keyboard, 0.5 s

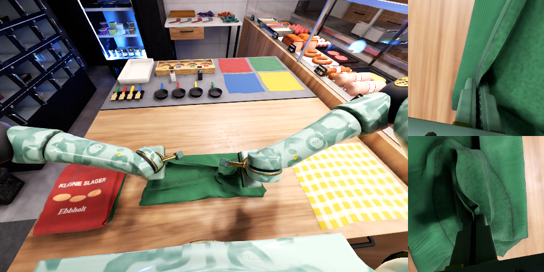R 141 497 222, -2 94 34, -6 -34 94, 3. L -167 518 270, -3 88 48, 7 48 -87, 3. Base. Head -4 52. Camera 1350, 0 78 62, 100 0 0

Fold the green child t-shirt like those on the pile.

R> f3 s8 k5 z33 L> d1 r2 s9 k1 z30
